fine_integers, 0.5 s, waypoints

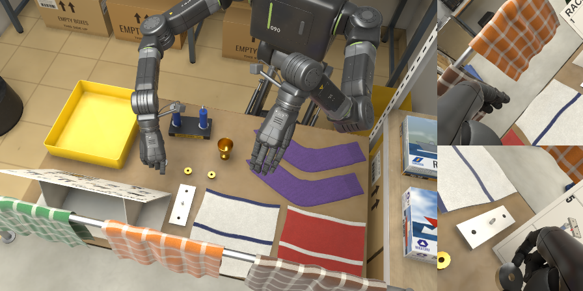R 641 -157 79, 0 0 -100, 76 65 0, 18, tips 17 23 106, 17 69 108, 6 45 64, -10 42 58, -22 41 52. L 584 156 342, 0 0 -100, -100 0 0, 96, tips 15 12 123, 21 -106 124, 4 -106 125, -13 -107 122, -28 -104 102. Base. Camera 1099 304 1173, -47 -26 -84, -50 87 1
64136,-15704,7888,13213,28497,32,1833,1706,2347,10632,1702,6884,10751,625,4477,6406,-985,4176,5752,-2178,4120,5228,58424,15583,34152,-22202,22210,40,9600,1506,1198,12309,2109,-10566,12423,398,-10620,12530,-1254,-10690,12154,-2814,-10438,10222,0,0,0

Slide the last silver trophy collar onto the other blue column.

54833,-14948,16091,12125,29015,-15,311,1652,2487,10541,1787,6501,10658,625,4465,6458,-997,4154,5770,-2137,4101,5255,58408,15575,34161,-22199,22203,48,9600,1506,1198,12309,2109,-10566,12423,398,-10620,12530,-1254,-10690,12154,-2814,-10438,10222,-2,-1,0
